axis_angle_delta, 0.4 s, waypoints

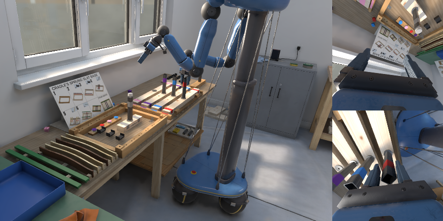R 345 45 170, 0 0 -100, -99 -15 0, 44. L 386 475 401, 44 38 -82, -65 76 0, 94. Base. Camera -824 1576 790, 60 -68 -41, -73 -68 7

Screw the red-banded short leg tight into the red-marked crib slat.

right position: 0.0 0.0 0.0; rotation: 0.00 0.00 1.00 46.1
base: 0.0 0.0 0.0
